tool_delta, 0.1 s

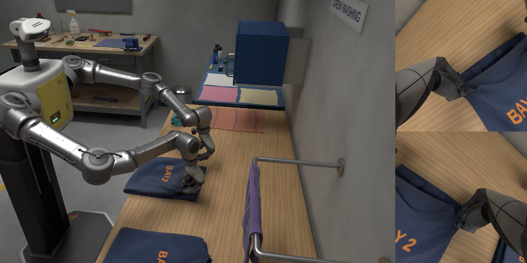R -42 879 1018, -51 85 12, 83 53 -19, 0, tips 16 38 135, 25 52 135, 9 55 137, -11 52 132. L 8 878 1231, -51 85 12, -83 -53 20, 0, tips 16 -39 135, 25 -52 135, 9 -54 136, -11 -51 131. Base. Camera 1749, 0 51 86, 100 -1 0

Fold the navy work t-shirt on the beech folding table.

R500501499500500500501t505539482i494481490m496485492r500501500 L500500500t505462482i495519490m496513493r500500500 B500500500
